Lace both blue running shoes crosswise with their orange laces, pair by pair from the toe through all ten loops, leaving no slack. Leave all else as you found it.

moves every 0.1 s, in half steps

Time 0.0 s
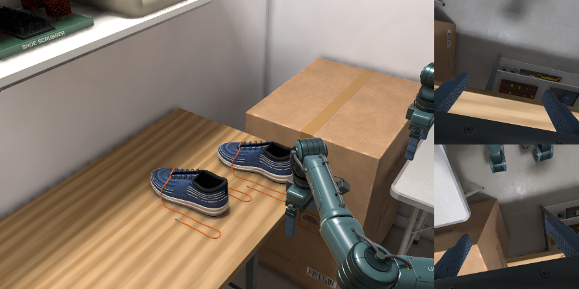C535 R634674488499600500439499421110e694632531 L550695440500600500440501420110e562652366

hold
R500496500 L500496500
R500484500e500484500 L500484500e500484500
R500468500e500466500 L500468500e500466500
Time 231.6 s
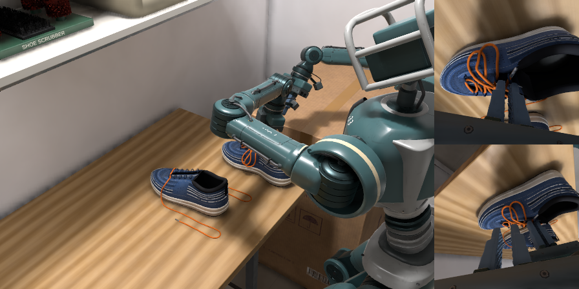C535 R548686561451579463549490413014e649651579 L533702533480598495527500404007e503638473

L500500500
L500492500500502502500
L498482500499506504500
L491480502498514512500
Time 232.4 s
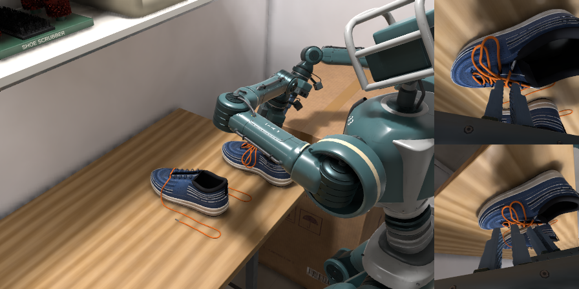C535 R548686561451579463549490413014e649651579 L531698533470595495515500401011e505635475

hold
hold
R503502505 L496508499501500508503
R506504511 L492516499499502514500e512492510
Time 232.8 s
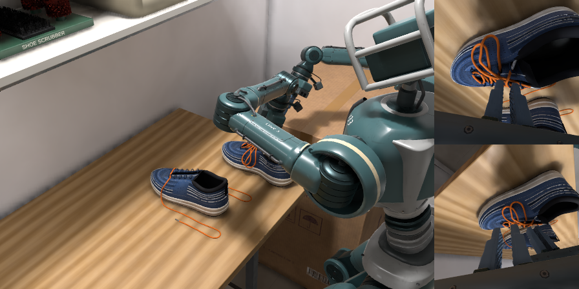C535 R548686562451579463549490413014e649651579 L531699533466594495515500401014e505634475

R508506514e506494499 L496518499498502510500e510498510
R506504511 L498514502499500504495
R503502507 L500510500
hold
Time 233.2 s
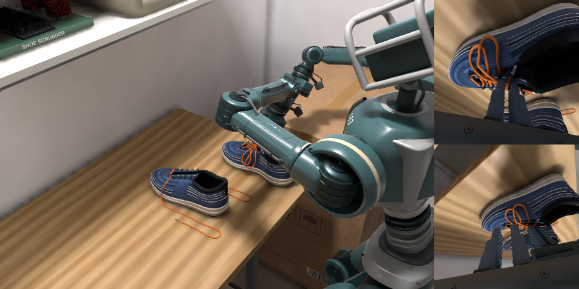C535 R549687564451579463549490413014e651650579 L530701533463593495515500401008e507635477

hold
L500498500500500500492
hold
L498500500500498502500
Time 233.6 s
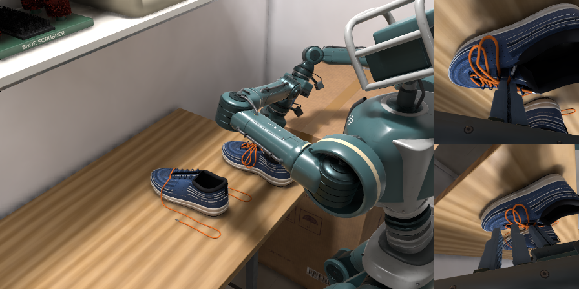C535 R549687564451579463549490413014e651650579 L530701533463593495515500401002e507635477

L497502495498488512500
L495502493496480520500
L499502496497484516500
hold
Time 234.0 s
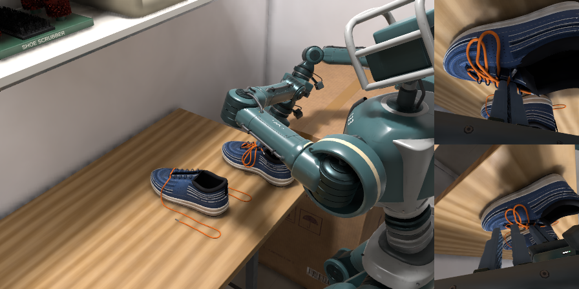C535 R549687564451579463549490413014e651650579 L530702532454588489525500403002e511635480

hold
L500502500
hold
hold
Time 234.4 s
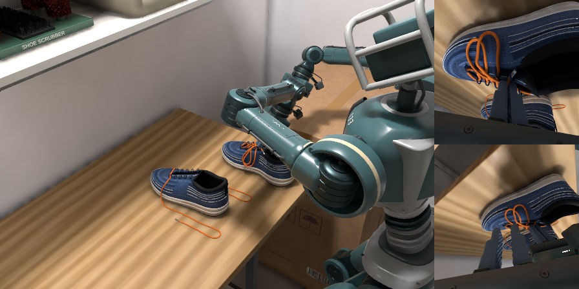C535 R549687564451579463549490413014e651650579 L530702532454588489525500403002e511635480

hold
hold
hold
hold
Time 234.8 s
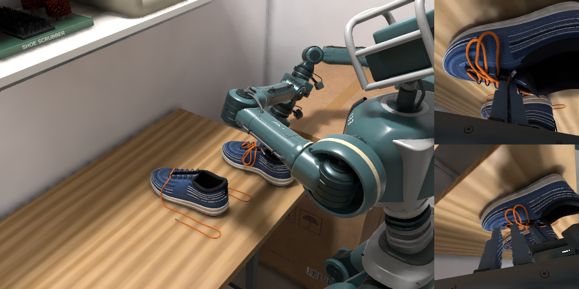C535 R549687564451579463549490413014e651650579 L530702532454588489525500403002e511635480

hold
hold
L504500499500498498500
L506500499501496496500
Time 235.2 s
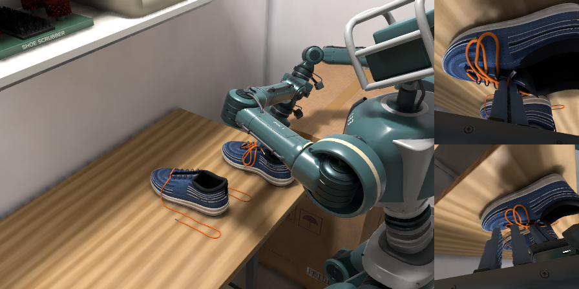C535 R549687564451579463549490413014e651650579 L530702532455589488526500403002e511635480

L506500499501498496500
L506498501
hold
hold
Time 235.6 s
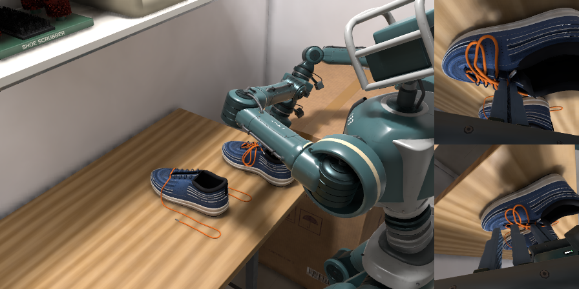C535 R549687564451579463549490413014e651650579 L531702532456589488526500404002e511635480

hold
hold
hold
L502500500501502494500
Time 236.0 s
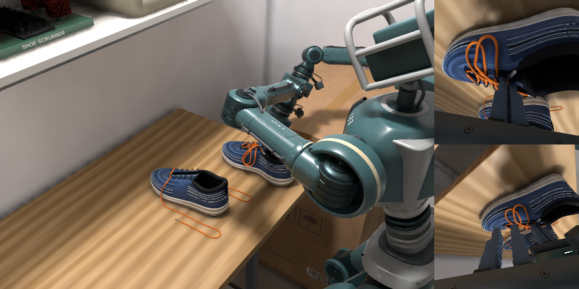C535 R549687564451579463549490413014e651650579 L531702532457589489526500403002e511635480

L506498503502502488500
L508496503503504482500
L509496504506504481500
hold
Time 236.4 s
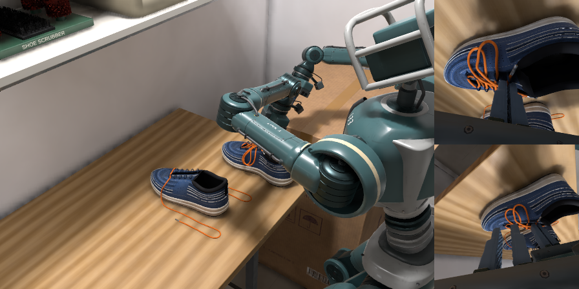C535 R549687564451579463549490413014e651650579 L533701533468594492524500403002e507636477

L502498500501502496510
L502500500500502498507
L500498500500500500500
L500492500
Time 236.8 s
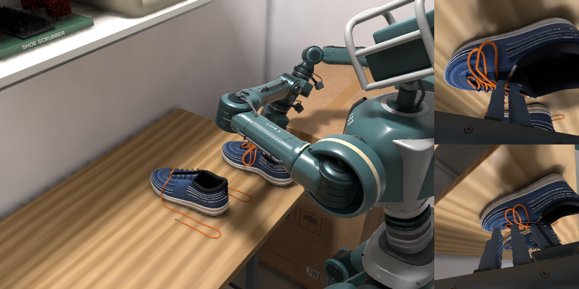C535 R549687564451579463549490413014e651650579 L533701533468595492523500403008e507636477

L498484500500502500500
L492484501500510498500
L486488501501516496503
L489494502500512498500
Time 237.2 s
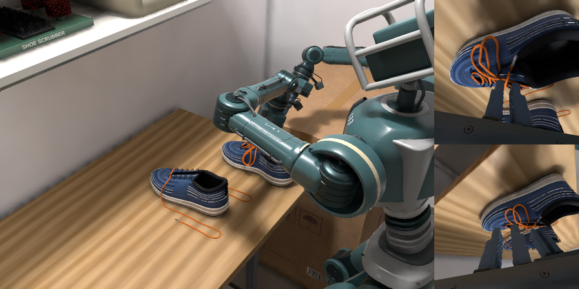C535 R549687564451579463549490413014e651650579 L531698533469595495516500401011e505635475

hold
hold
hold
hold
hold
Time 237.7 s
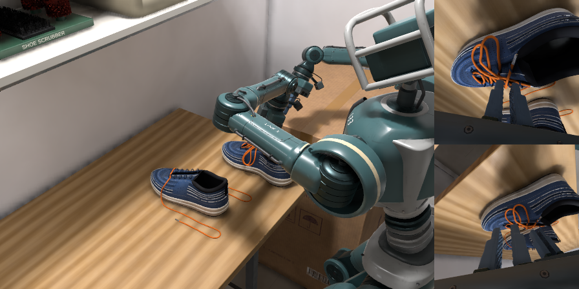C535 R549687564451579463549490413014e651650579 L531698533469595495515500401011e505634475

hold
L498508498499486506503
L499516496498474512500e521500520
L501520496498480510495
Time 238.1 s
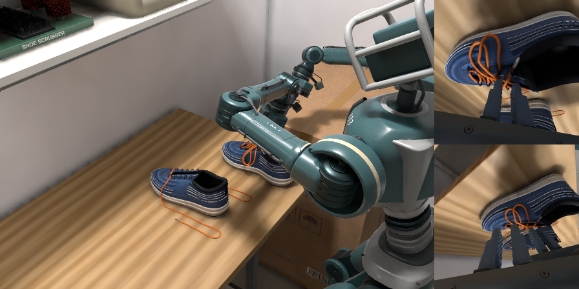C535 R549687564451579463549490413014e651650579 L531700533465593491526500403013e507635477

L498516498
L498510500
hold
hold
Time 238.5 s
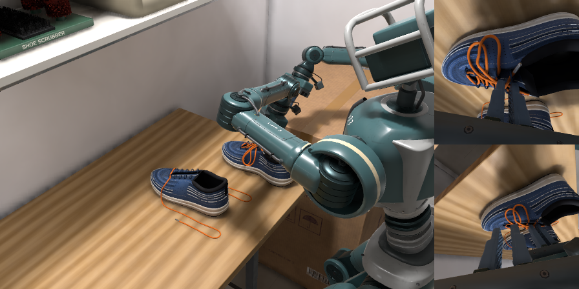C535 R549687564451579463549490413014e651650579 L531702533464593490527500404007e508636477

L500500500500500500493
hold
L500500500500502500500
L502496500500510500500
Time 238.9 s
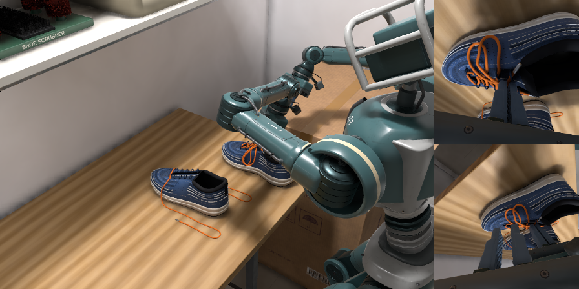C535 R549687564451579463549490413014e651650579 L531702533464593491526500403002e508636477

L504494501500514500500
L510494502501506494500
L514498503502498490500
L510500500501496492500
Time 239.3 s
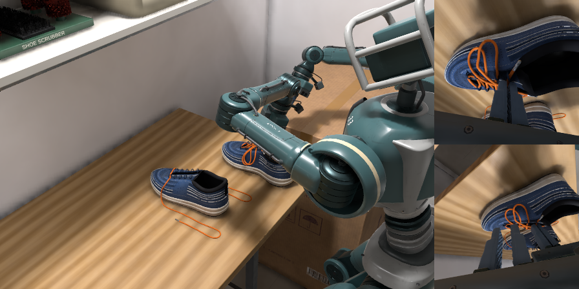C535 R549687564451579463549490413014e651650579 L533701533468594493523500403002e507635477

L504500501501498496510
L502500500500500498506
hold
hold
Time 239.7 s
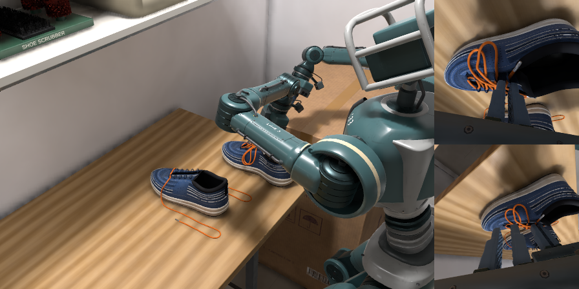C535 R549687564451579463549490413014e651650579 L533701533469595493523500403006e507636477

hold
L498492500
L498484500500502500500
L492484501500510498500
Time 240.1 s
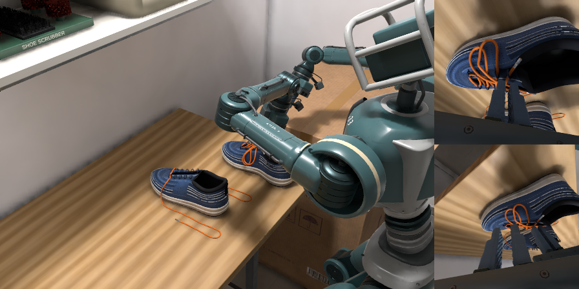C535 R549687564451579463549490413014e651650579 L533698533469595493521500402006e506635476

L488490500500516498505
L490496500500512498500
hold
hold
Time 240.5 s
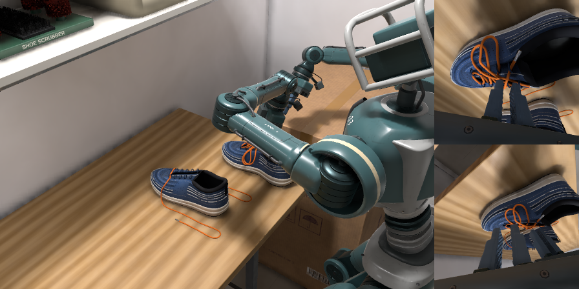C535 R549687564451579463549490413014e651650579 L531698533470595496514500401011e505634474

hold
hold
hold
hold
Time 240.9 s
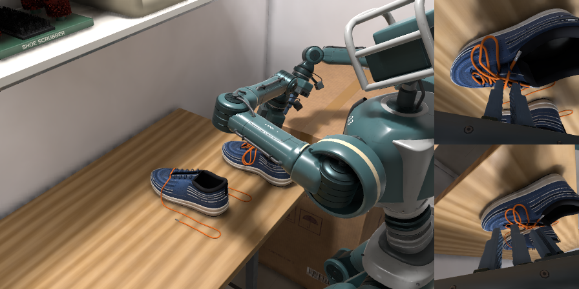C535 R549687564451579463549490413014e651650579 L531698533470595496515500401011e505634474

hold
L496490497502520500540
L495482495504540499540
L491486492506558499540e469484460
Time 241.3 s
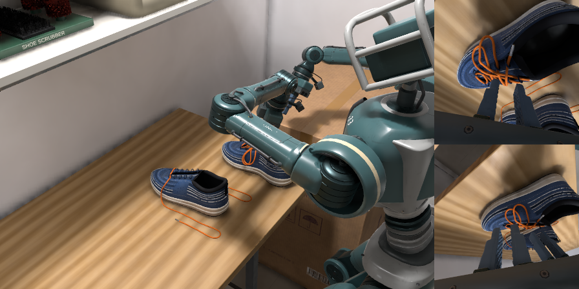C535 R549687564451579463549490413014e651650579 L531695532470595504495502400027e503633472

L491496492508570499539e462490450
L492500490508576499500e460498444
L494502489507576497500
L494500489506576499500
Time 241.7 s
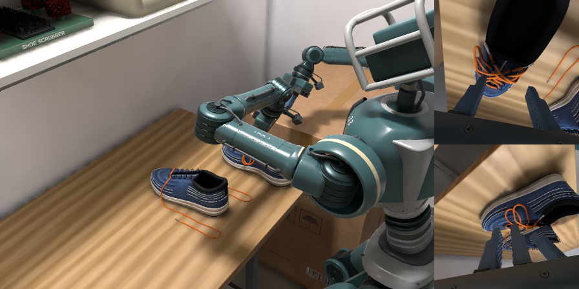C535 R549687564451579463549490413014e651650579 L529695530479595524443508418062e494633460

R498500498500500498540 L494500487508576499500
R494506477502498490540 L496500487507576497500
R486512453503494482540 L497502485503576494500e473514438
R484516442504490478538 L497502483503576492500
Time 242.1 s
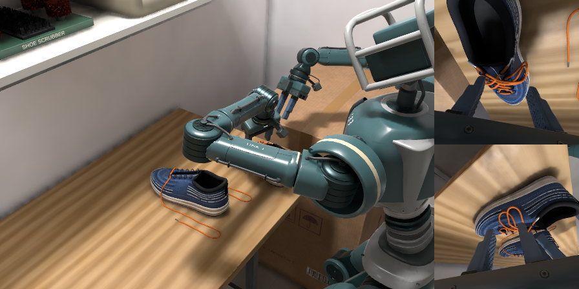C535 R547689557459583463551487415038e646650580 L528695527500594535408514462062e487636447

R485516440502490476500 L497502481503576492500
R485514440502492476500 L500502480501578492500
R484514442504492478500 L500500480501578492500
R486516453503494482500 L498500479501576492500
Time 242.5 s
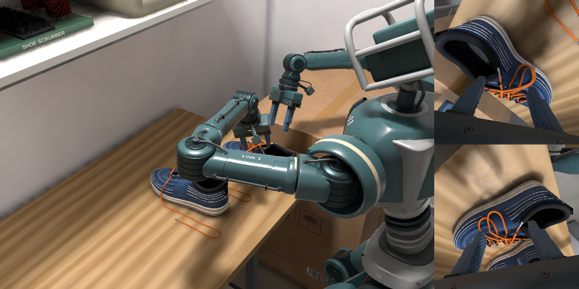C535 R544692544476590463553480418063e632648579 L528695523525592531404520517062e484642437

R489516463503496486500 L497504481503568492500
R492516476499496492500e472494497 L502512490503548494500
R494514489e486498497 L505516497500524498500e501508508
R498508498500500500500 L504512501500510500500
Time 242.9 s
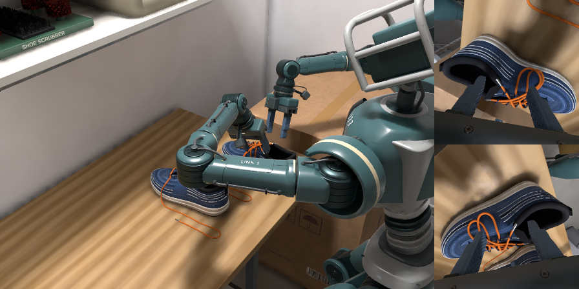C535 R542695540482591463554477419063e625648578 L528697521536590523414523545062e484646437

hold
hold
hold
R500500500500502500460 L502498500500498500460
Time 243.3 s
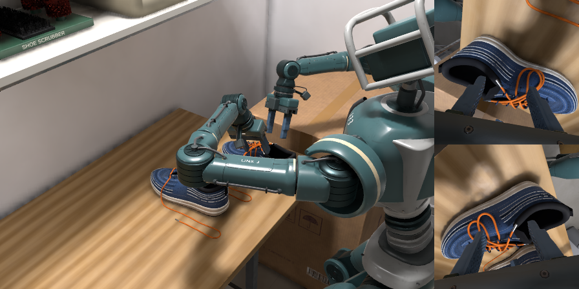C535 R542695540481591463554478418063e625648578 L528698521536590523414523545062e484646437

R501502496496510497460 L504500499496488497460
R501504492493518493460 L507502497493478495460
R504506491491522492460 L507504495491474492461
R504506489493524493500 L507504495492474490500
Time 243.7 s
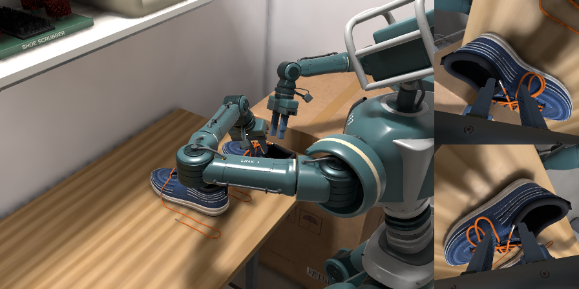C535 R543696539480590461541472413030e626648578 L530698521536590524409529530030e484646436

R504506491493524493500 L507504493492474490500
R504506491493524493500 L507502495492472490500
R504506491491524492500 L509502496491472492500
R504506491491522492500 L509502496493474493500
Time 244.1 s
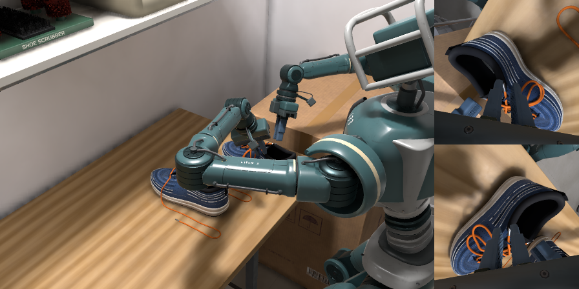C535 R544698536478589460523464409013e628649579 L532699519537589526407536509013e484647435

R502508490493518493500 L507504497495480493500
R499512492497512495500 L506506499495486495500
R498514491498506498500 L506508501
R498514491 L504506503500498498500
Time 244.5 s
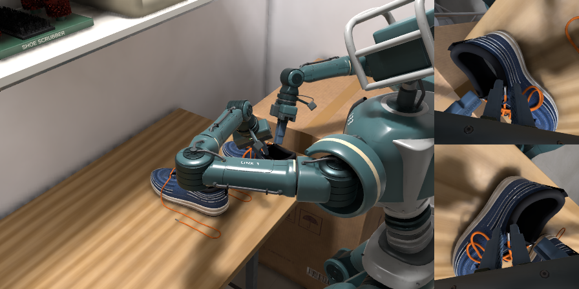C535 R544700535478589459515461409013e628650579 L533700519538589526408539500013e484647435

R497510495
R498506498 L498500500500500500500
hold
L500500500
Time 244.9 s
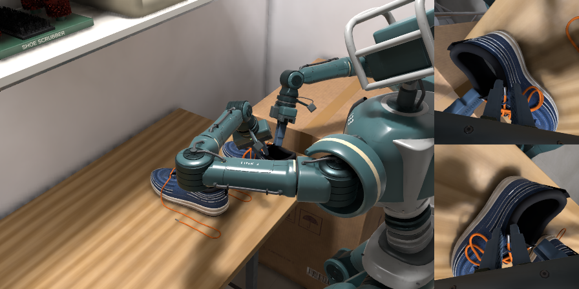C535 R543701534478588459515462409013e627651579 L533700519538589527408539500013e483647435

L502502500
hold
hold
R498502498500500500487 L500500500500500500487
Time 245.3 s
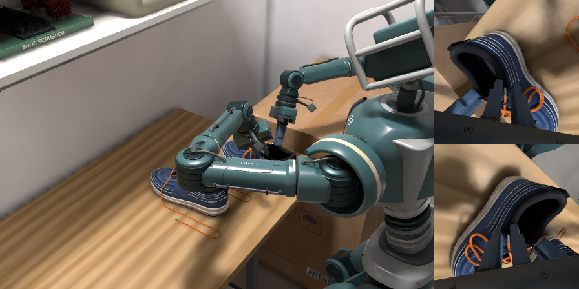C535 R543701534478588459515462409013e627651579 L533700519538589527408539500011e484647435

hold
hold
hold
hold
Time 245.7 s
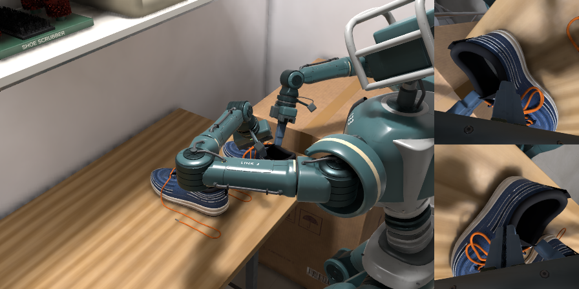C535 R543701534478588459515462409003e627651579 L533700519538589527408539500000e484647435

hold
R498502500 L500502500500500500513
hold
L498500500
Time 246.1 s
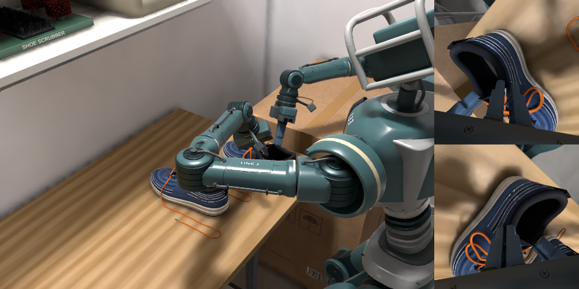C535 R543701534478588459515462409003e627651579 L533701519538589527408539500012e484648435

L498500500
L498502500500500498500
L500504500
L502504502
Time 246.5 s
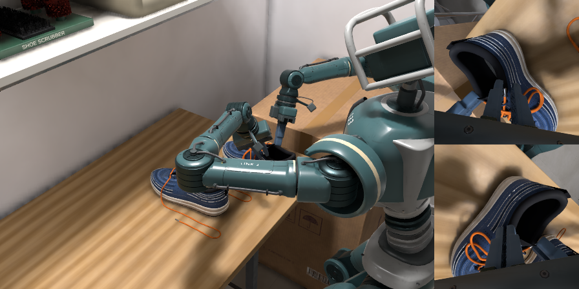C535 R543701534478588459515462409003e627651579 L533701519539588527408540500013e483648434

L504506503
L504508503
hold
L500504500
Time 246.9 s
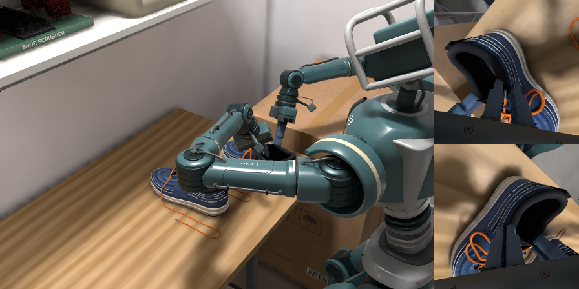C535 R543701534478588459515462409003e627651579 L533702520539588527408540500013e484649435

L500502500
hold
L500502500
hold
L502502502
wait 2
L502504500502500500487
hold
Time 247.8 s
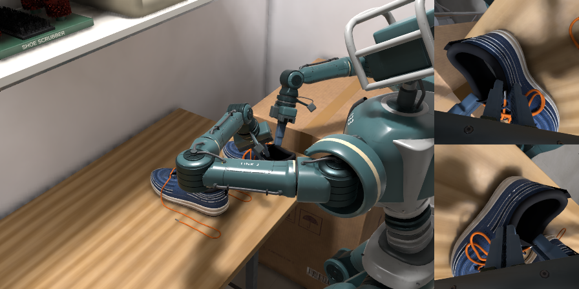C535 R543701534478589459515462409003e627651579 L533702520538588527408540500013e484649435

L500502500
hold
hold
hold
hold
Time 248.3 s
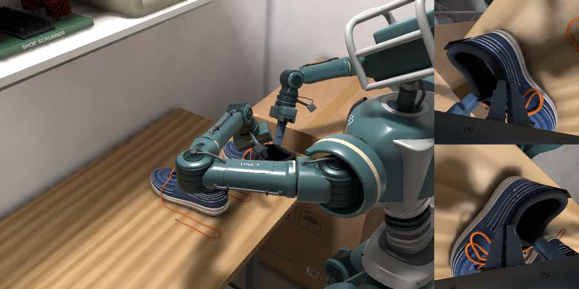C535 R543701534478589459515462409003e627651579 L533702519538588528408539500004e484648435

hold
hold
hold
R515500507500498500500 L498502487498502500500
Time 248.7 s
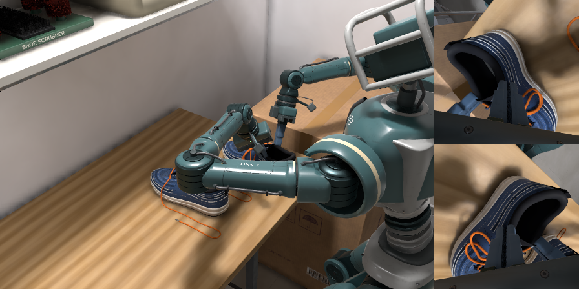C535 R543701534478589459515462409003e627651579 L533702519538588527408540500003e484648434

R531494522504496499500 L487496469497506504500
R549478552511490496500 L457480447496512511500
R561464578520484493500 L429464432492518519500
R568458592524480492500 L415458423490520523500
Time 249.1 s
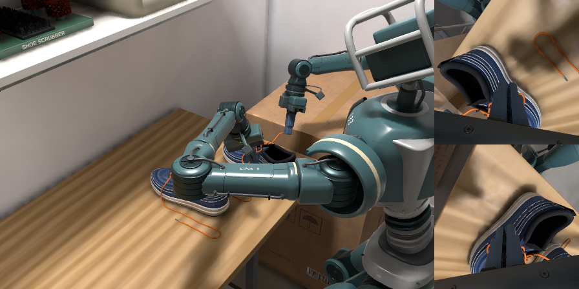C535 R555696547484593467522471407003e636648580 L522697507532593521405531508003e482646426

R569456598524480492500e551464501 L411454420487522524500e501462439
R569454600524480490500e547466499 L409454418487524524500
R569454598526480491500e545470496 L409454418487524524500
R569454600526480491500e548476495 L409454420487522524500
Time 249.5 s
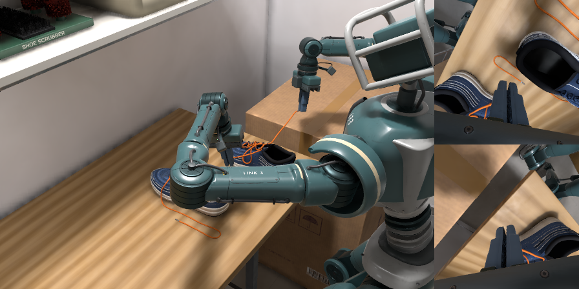C535 R570686568493598483535486407003e647641580 L503687490517598509404515523003e483639412

R569456600526480491500e540476493 L409454420487522524500
R566456596524480492500 L411454422490522523500
R563458589521482494500 L416458425490520521500
R554466573513490494500 L434468439493512515500
